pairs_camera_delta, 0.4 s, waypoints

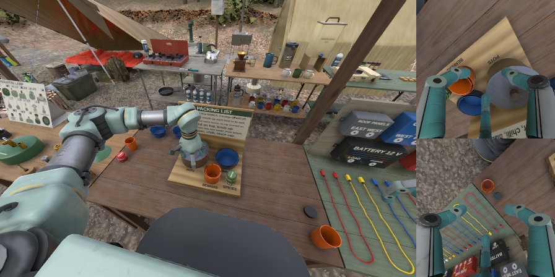R 463 151 307, 0 70 71, -13 -71 69, 77, tips 0 -47 147, 41 24 146, -40 23 146. L -71 91 636, 0 70 71, -94 -23 23, 64, tips 0 41 146, 34 -20 147, -34 -20 146. Base. Head 13 45. Camera 672, 0 -70 -71

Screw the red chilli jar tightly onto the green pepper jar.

R: position x=-1 y=+0 z=+0 rotation rx=+0.0 ry=+0.1 rz=-0.1 grip=+1 thumb thumb_x=+0 thumb_y=+0 thumb_z=+0 index index_x=+1 index_y=+0 index_z=+0 middle middle_x=+0 middle_y=+0 middle_z=+0 | L: position x=-145 y=-29 z=+23 rotation rx=-0.2 ry=-18.7 rz=-18.5 grip=-2 thumb thumb_x=+0 thumb_y=-2 thumb_z=+1 index index_x=-1 index_y=+0 index_z=+0 middle middle_x=+0 middle_y=+0 middle_z=+0 | base forward=+0 left=+0 turn_left=+0.0 | head pan=-0.2 tilt=+0.0
